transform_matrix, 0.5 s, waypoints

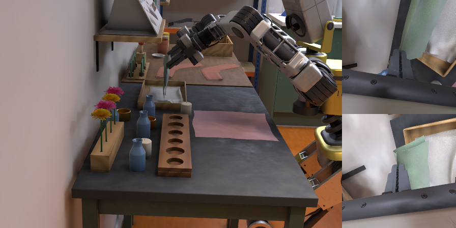R 574 -272 965, 76 8 -65, -64 -8 -76, 2. L 549 -62 965, 76 9 -64, -64 -7 -76, 2. Base. Camera 346 1585 1352, 11 -94 -33, -99 -13 3
right matrix: 0.113 -0.641 0.759 0.574 -0.994 -0.076 0.084 -0.272 0.004 -0.764 -0.646 0.965; gripper: 0.002
left matrix: 0.115 -0.640 0.760 0.549 -0.993 -0.074 0.088 -0.062 0.000 -0.765 -0.644 0.965; gripper: 0.002
base: 0.000 0.000 0.000

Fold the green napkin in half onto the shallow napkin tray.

right matrix: 0.113 -0.593 0.797 0.630 -0.994 -0.071 0.088 -0.266 0.004 -0.802 -0.597 0.954; gripper: 0.003
left matrix: 0.117 -0.596 0.795 0.606 -0.993 -0.073 0.092 -0.055 0.003 -0.800 -0.600 0.953; gripper: 0.005
